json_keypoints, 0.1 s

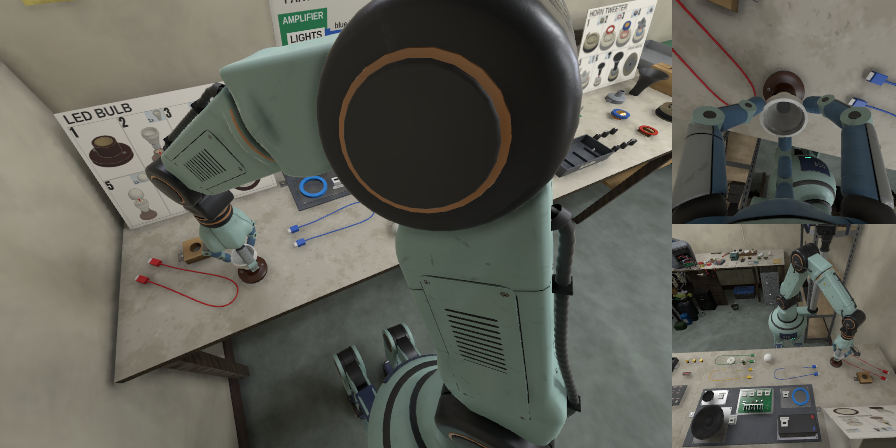R 371 273 84, 0 0 -100, -18 -98 0, 50, tips 0 -33 146, 28 17 146, -28 18 147. Base. Head -23 56. Camera 49 182 587, 52 -22 -83, -39 -92 0
{"arm": {"points": [370.9, 273.3, 204.4, 377.1, 307.5, 84.3, 364.4, 238.5, 84.5], "thumb": [0.0, -32.8, 146.1], "index": [28.4, 16.7, 146.2], "middle": [-28.4, 17.9, 146.7]}, "base": [0.0, 0.0, 0.000], "head": [-0.401, 0.971]}

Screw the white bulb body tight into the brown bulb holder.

{"arm": {"points": [370.0, 273.4, 204.5, 375.6, 300.3, 84.4, 364.2, 246.1, 84.5], "thumb": [0.0, -22.5, 142.9], "index": [12.5, 12.3, 141.3], "middle": [-15.2, 6.5, 141.0]}, "base": [-0.1, 0.0, 0.000], "head": [-0.400, 0.971]}
